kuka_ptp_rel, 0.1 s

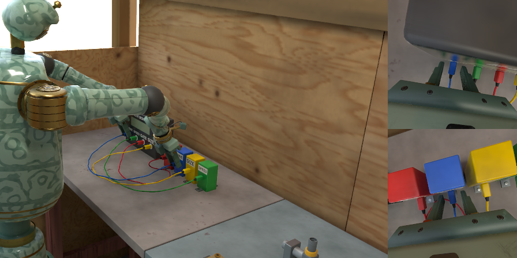R joints 94 0 -125 63 -118 57 -120, 605 -20 58, 43 0 -90, 2 -100 0, 40. L joints 88 51 -111 79 86 -50 54, 596 366 59, 43 0 -91, 1 -100 0, 40. Torso joints 390. Base. Camera -306 -1327 752, 57 75 -33, 81 -59 6

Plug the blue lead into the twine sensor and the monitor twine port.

R: PTP_REL {A1 1.44, A2 0.69, A3 0.01, A4 2.56, A5 -0.40, A6 0.73, A7 1.16}
L: PTP_REL {A1 1.00, A2 1.27, A3 0.07, A4 2.21, A5 -0.13, A6 -1.28, A7 1.09}
